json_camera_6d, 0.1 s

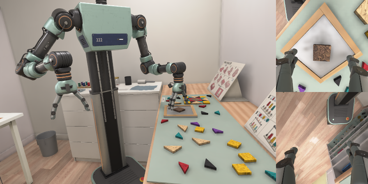R -307 89 714, 8 97 23, 83 -20 53, 126, tips 0 -75 146, 12 74 147, -12 74 147. L 263 81 998, 8 97 24, 83 -20 52, 126, tips 0 75 146, 12 -73 147, -12 -73 147. Base. Camera 390, -8 -97 -24
{"right": {"position": [-0.307, 0.089, 0.714], "rotation": [-0.556, -0.149, 0.818, 0.827, -0.199, 0.526], "gripper": 0.126, "thumb": [0.000, -0.075, 0.146], "index": [0.012, 0.074, 0.147], "middle": [-0.012, 0.074, 0.147]}, "left": {"position": [0.263, 0.081, 0.998], "rotation": [-0.548, -0.152, 0.822, 0.832, -0.198, 0.518], "gripper": 0.126, "thumb": [0.000, 0.075, 0.146], "index": [0.012, -0.073, 0.147], "middle": [-0.012, -0.073, 0.147]}, "base": [0.000, 0.000, 0.000]}

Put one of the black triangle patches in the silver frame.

{"right": {"position": [-0.307, 0.089, 0.714], "rotation": [-0.556, -0.149, 0.818, 0.827, -0.199, 0.526], "gripper": 0.126, "thumb": [0.000, -0.075, 0.146], "index": [0.012, 0.074, 0.147], "middle": [-0.012, 0.074, 0.147]}, "left": {"position": [0.262, 0.065, 0.994], "rotation": [-0.518, -0.160, 0.840, 0.851, -0.193, 0.488], "gripper": 0.108, "thumb": [0.000, 0.063, 0.145], "index": [0.012, -0.061, 0.147], "middle": [-0.012, -0.061, 0.147]}, "base": [0.000, 0.000, 0.000]}
